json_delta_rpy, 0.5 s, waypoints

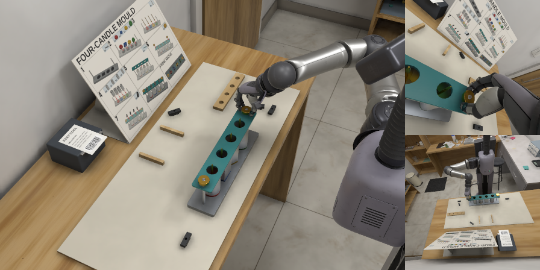R 438 -222 120, -1 1 -100, 92 -40 -2, 23, tips 13 22 104, 20 57 105, 5 57 105, -9 35 48. Base. Camera 123 739 1063, 30 -63 -72, -90 -43 0

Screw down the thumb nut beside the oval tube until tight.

{"arm": {"position": {"x": 1.0, "y": 0.1, "z": 1.5}, "rotation": {"roll": -0.7, "pitch": -0.7, "yaw": -18.8}, "grip": 0.10, "thumb": {"thumb_x": 2.9, "thumb_y": 10.3, "thumb_z": -3.0}, "index": {"index_x": -1.0, "index_y": -5.9, "index_z": -1.5}, "middle": {"middle_x": 0.1, "middle_y": -6.0, "middle_z": -1.9}, "ring": {"ring_x": 0.0, "ring_y": 1.1, "ring_z": -1.3}}, "base": {"forward": -0.1, "left": 0.0, "turn_left": 0.0}}
